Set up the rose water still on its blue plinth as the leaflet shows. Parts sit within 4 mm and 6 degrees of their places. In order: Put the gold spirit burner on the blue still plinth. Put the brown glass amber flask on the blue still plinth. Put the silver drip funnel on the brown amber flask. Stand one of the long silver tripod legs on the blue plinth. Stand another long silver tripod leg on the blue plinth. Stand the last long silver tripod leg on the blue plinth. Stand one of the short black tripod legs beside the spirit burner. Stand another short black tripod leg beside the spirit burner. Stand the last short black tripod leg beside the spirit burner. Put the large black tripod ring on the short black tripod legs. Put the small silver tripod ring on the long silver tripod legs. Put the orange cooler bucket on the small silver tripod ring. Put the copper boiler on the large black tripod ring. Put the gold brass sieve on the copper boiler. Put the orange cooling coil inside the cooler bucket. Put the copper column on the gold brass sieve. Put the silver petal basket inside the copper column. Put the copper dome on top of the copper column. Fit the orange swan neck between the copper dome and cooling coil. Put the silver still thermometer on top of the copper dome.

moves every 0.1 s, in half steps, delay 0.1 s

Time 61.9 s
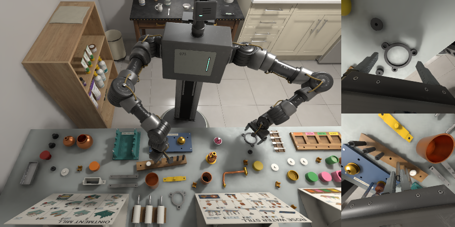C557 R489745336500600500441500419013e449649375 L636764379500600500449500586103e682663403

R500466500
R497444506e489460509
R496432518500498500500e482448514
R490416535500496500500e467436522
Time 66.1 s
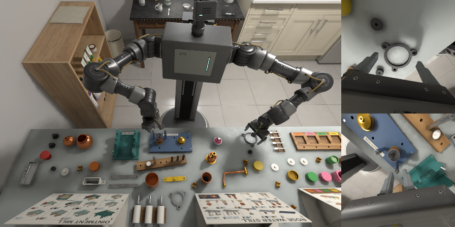C557 R476734375500600500450500414025e423640387 L636764379500600500449500586103e682663403

R509464408502524500503
R511478399500524500500
R511486397500524500500e547494478
R511488395498524500500e556496475
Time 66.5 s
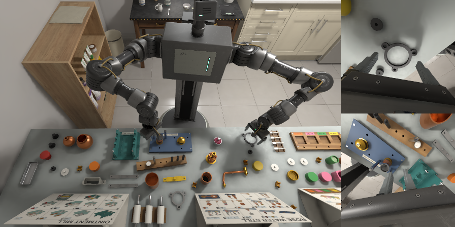C557 R478727359500600501437501422028e428635385 L636764379500600500449500586103e682663403

R510494403498522500500
R509508416498522500500
R506522438498518500500
R502528466498510502500
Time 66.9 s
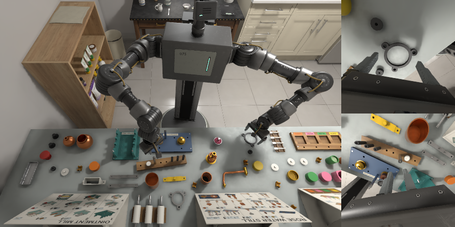C557 R480727337501600501424501435028e439636380 L636764379500600500449500586103e682663403

R500524488
R500512498
hold
R500500500500502500500
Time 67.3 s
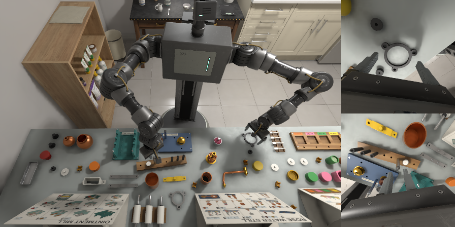C557 R480730335500600500423500437028e443640378 L636764379500600500449500586103e682663403

hold
hold
hold
R500520500
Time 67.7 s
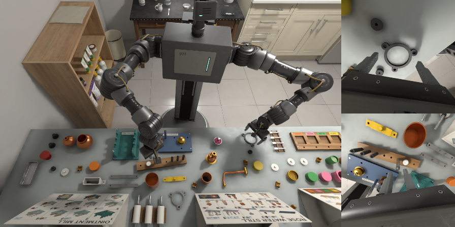C557 R480731334500600500422500437028e443640378 L636764379500600500449500586103e682663403

R500542500
R498556502
R498554500
R500544500
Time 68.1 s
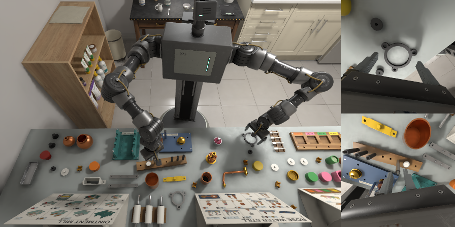C557 R480739334500600500422500437028e443645377 L636764379500600500449500586103e682663403

R500530500
R500516502
hold
hold
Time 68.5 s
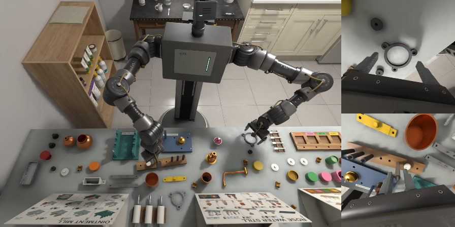C557 R480745335500600500422500437028e443649376 L636764379500600500449500586103e682663403

R500498500500500500472
hold
hold
hold
hold
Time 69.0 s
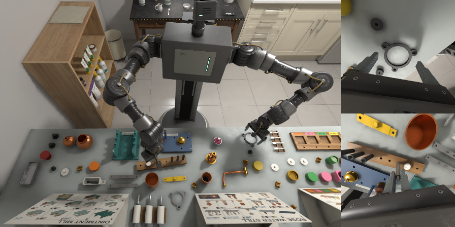C557 R480744334500600500422500437013e443649376 L636764379500600500449500586103e682663403

hold
R500484500e500484502
R502466502e495470505
R502448512500504500500e487460510
R506444531500508500500
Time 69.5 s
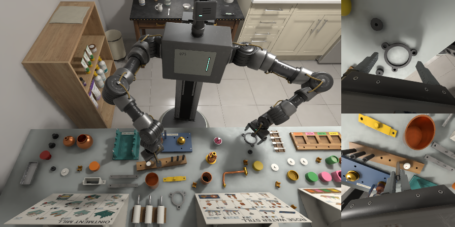C557 R480741335500600500422500437013e443646377 L636764379500600500449500586103e682663403

R514464564500510500500
R520490595500512500500
R521514603502512500500
R519522591502512498500e481514506
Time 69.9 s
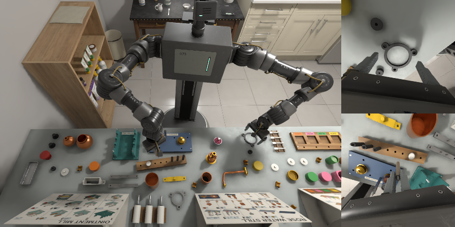C557 R483734347500600499418499443013e437642380 L636764379500600500449500586103e682663403

R513530558e492516501
R506532529500504500500
R503522508
hold
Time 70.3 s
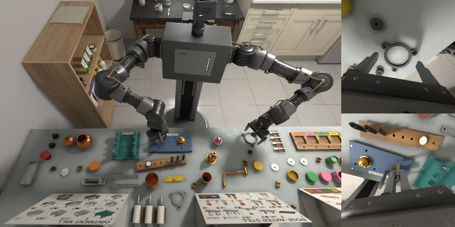C557 R486739360500600500415500448013e434645380 L636764379500600500449500586103e682663403

R500500500
hold
hold
hold
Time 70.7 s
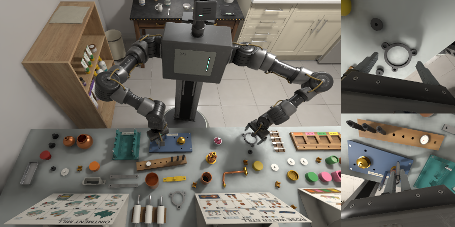C557 R486740360500600500415500448013e435646380 L636764379500600500449500586103e682663403

R498508502502500500500
R498516504
R498520502
R500518500
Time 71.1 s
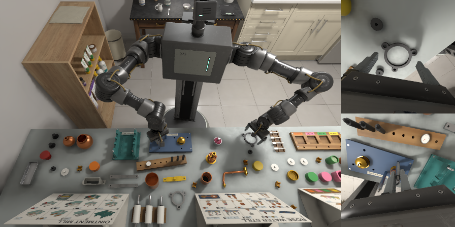C557 R486743360500600501415500448013e435647380 L636764379500600500449500586103e682663403

R500518500
R500516500
hold
hold
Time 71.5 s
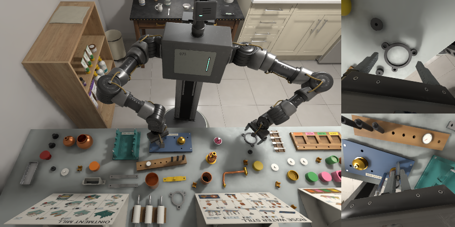C557 R486746360500600500415500448013e435650379 L636764379500600500449500586103e682663403

hold
R500502502500500498512
hold
hold
R500500500
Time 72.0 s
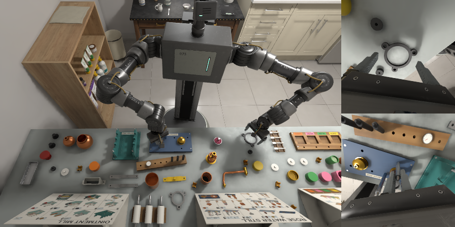C557 R486746360501600500415501448022e434650379 L636764379500600500449500586103e682663403

R500486500
R500462500
R506438497498496500500
R519422490495490495500
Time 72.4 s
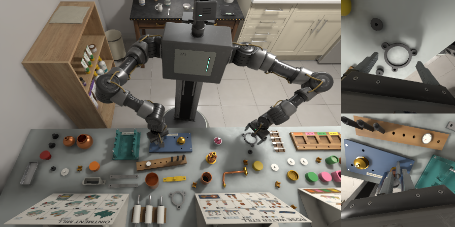C557 R486743360501600501415501448025e434648380 L636764379500600500449500586103e682663403

R543436479491482491500e512454503
R573470463487474488500
R595502449485470488503
R608516445484468486500
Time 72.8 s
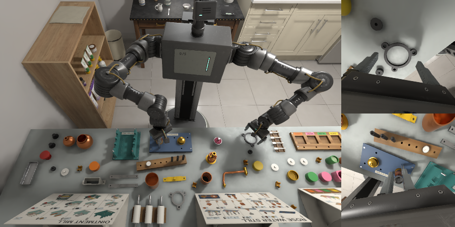C557 R494731356506600495422502438025e437640380 L636764379500600500449500586103e682663403

R603524448484470486500
R586530456486474486500e549530482
R562534470489480491500
R539534481493488493500
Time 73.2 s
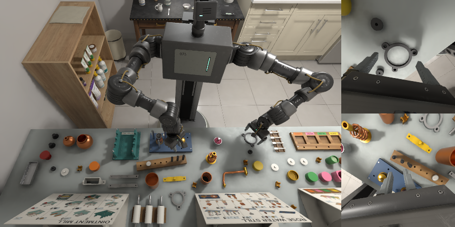C557 R515736346517598487436501423028e449646375 L636764379500600500449500586103e682663403

R517528490497494496500
R505514495
hold
hold
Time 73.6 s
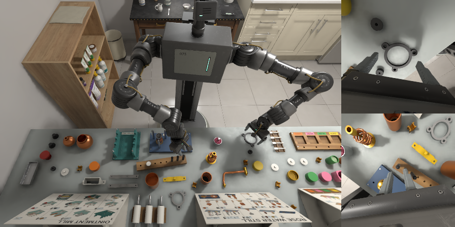C557 R520741343521597486441501419028e452650374 L636764379500600500449500586103e682663403

hold
hold
R504520499
R508542497
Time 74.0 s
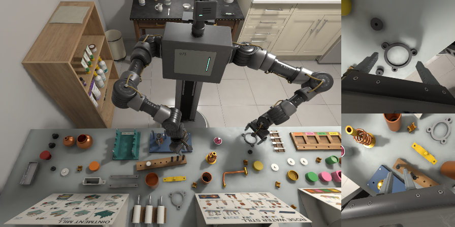C557 R520741343521597485441501419028e452650374 L636764379500600500449500586103e682663403

R511554493
R511550491498500500500
R509540495
R506528497
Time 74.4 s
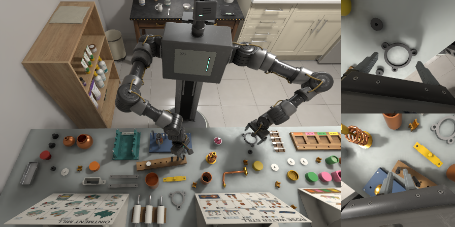C557 R522750342521597485441501419028e455658373 L636764379500600500449500586103e682663403

R504516499
hold
hold
R500498500500500500472
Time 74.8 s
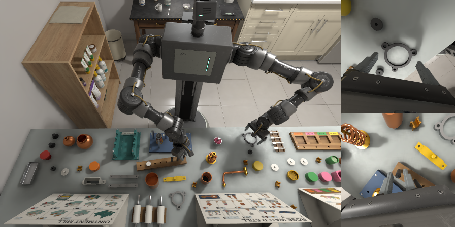C557 R523754341521597485441500419028e457661373 L636764379500600500449500586103e682663403

hold
hold
hold
hold
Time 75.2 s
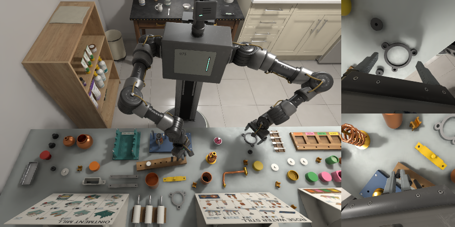C557 R523754341521597485441500419013e457661373 L636764379500600500449500586103e682663403

R498500502
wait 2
R500500500
hold
R500492500
R500478500
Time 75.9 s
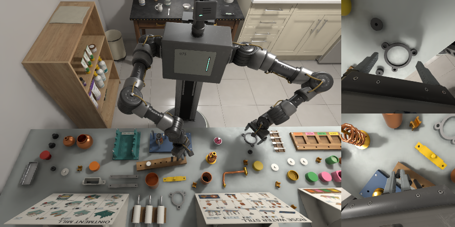C557 R523754341521597485441500419013e457661373 L636764379500600500449500586103e682663403

R501462504e498466500 Le500502500
R502448512500498500500
R508446535500496500500
R516452566500492500500
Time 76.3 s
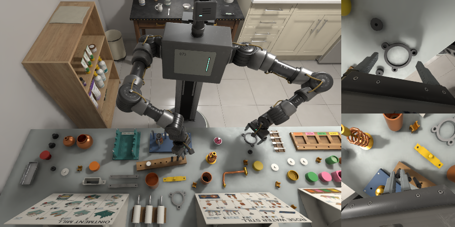C557 R523747342521596485442500419013e456655373 L636764379500600500449500586103e682663403

R523464590500492500500
R523476602502492500500e508476501
R525486604502492500500 Le500494498
R525498604502490500500
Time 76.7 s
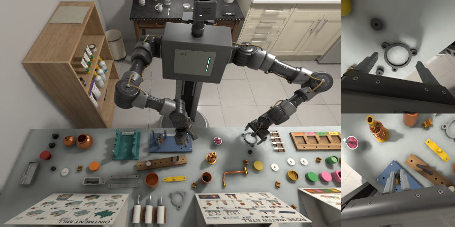C557 R527739359522596485446500416013e455649373 L636764379500600500449500586103e682664403

R523518588502492500500
R515548560500494500500
R508560533500494500500
R502548512
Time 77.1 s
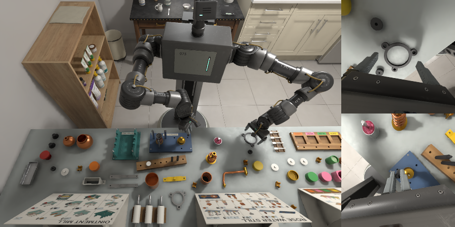C557 R532743376523597487451500413013e461652372 L636764379500600500449500586103e682663403

R500528504
R500512502
hold
hold
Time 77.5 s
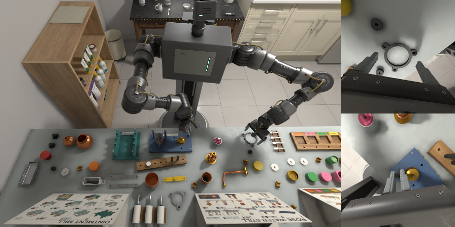C557 R532750378523596487452500412013e462658372 L636764379500600500449500586103e682663403

hold
hold
R498508502
R498518502
R500522500
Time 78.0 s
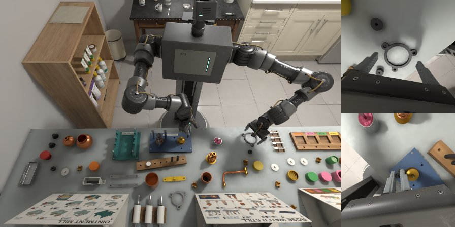C557 R532751378523597487452500412013e462659372 L636764379500600500449500586103e682663403

R500518500
R500516500
R498514500
R498510500
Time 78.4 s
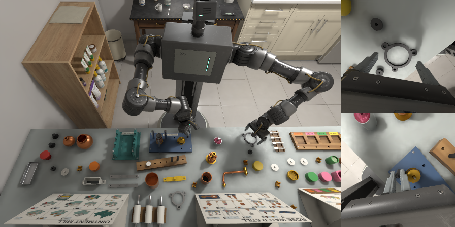C557 R532755378523596487452500412013e462663372 L636764379500600500449500586103e682663403

hold
hold
R500502500500500502512
hold
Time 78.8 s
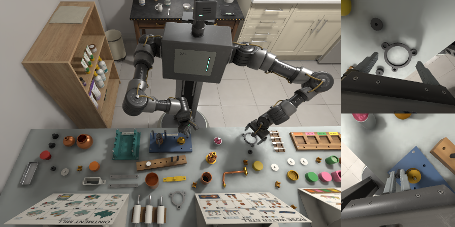C557 R532756378523596487452500412013e462664372 L636764379500600500449500586103e682663403

hold
R500500500
R500496502
R500478502
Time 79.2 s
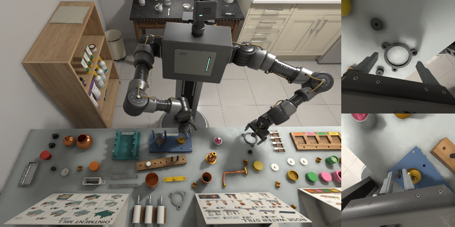C557 R532756378522597487452500412025e463664372 L636764379500600500449500586103e682663403

R498458500e498460498
R495434491502502502500e496434501
R491424479505504505500e496430503
R478436453507506509500e485436506
